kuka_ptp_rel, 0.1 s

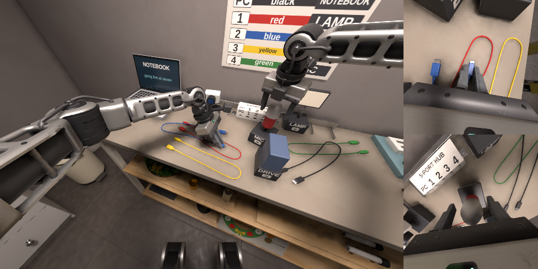R joints 113 44 -114 92 -84 82 90, 507 -254 141, 12 -12 -99, -70 -71 0, 72. L joints 76 11 -88 68 -76 68 -61, 467 -71 16, -19 -46 -87, -92 39 0, 11. Torso joints 347. Base. Head 0 46. Camera 121 0 422, 70 0 -72, 0 -100 0

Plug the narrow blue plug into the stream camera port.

R: PTP_REL {A1 0.08, A2 0.15, A3 0.01, A4 0.51, A5 0.04, A6 0.02, A7 0.30}
R: GRIP(32.1)
L: GRIP(0.0)
